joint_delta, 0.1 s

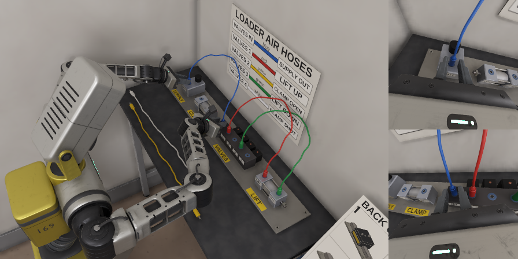R joints 85 -1 -98 70 -152 55 80, 632 116 947, 84 25 -49, 28 -96 -1, 24. L joints 87 67 -99 84 -127 23 43, 639 420 947, 87 -2 -50, -2 -100 0, 24. Torso joints 367. Base. Camera 64 -690 1947, 33 60 -73, 87 -49 -1

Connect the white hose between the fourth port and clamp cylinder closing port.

R529541511595533553486500 L538553496564552537430500 B500500500
